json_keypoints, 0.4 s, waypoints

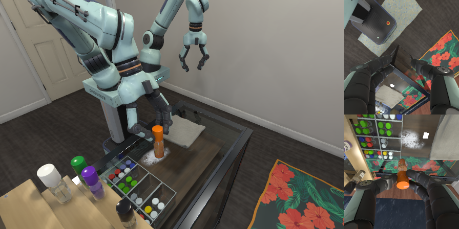R 698 -437 1129, 38 0 -93, 0 100 0, 20, tips 0 -21 176, 15 20 178, -15 23 178. L 498 64 1111, 0 0 -100, 71 71 0, 46, tips 0 35 177, 15 -34 178, -15 -33 178. Camera 973 -700 1487, -50 61 -61, 78 63 -1
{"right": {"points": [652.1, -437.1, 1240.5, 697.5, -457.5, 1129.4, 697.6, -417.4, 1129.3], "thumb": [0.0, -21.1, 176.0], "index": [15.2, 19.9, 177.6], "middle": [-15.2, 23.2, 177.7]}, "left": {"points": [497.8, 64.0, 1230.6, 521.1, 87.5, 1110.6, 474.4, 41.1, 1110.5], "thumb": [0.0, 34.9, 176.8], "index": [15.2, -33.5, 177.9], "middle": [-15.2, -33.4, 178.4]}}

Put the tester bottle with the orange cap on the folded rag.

{"right": {"points": [628.7, -275.0, 1222.9, 673.9, -287.3, 1111.7, 673.8, -262.1, 1111.7], "thumb": [0.0, -8.6, 171.5], "index": [15.2, 10.0, 174.3], "middle": [-15.2, 12.6, 174.6]}, "left": {"points": [497.6, 64.2, 1230.8, 521.3, 87.9, 1110.9, 474.2, 41.0, 1110.8], "thumb": [0.0, 35.0, 176.8], "index": [15.2, -33.3, 178.0], "middle": [-15.2, -33.5, 178.6]}}
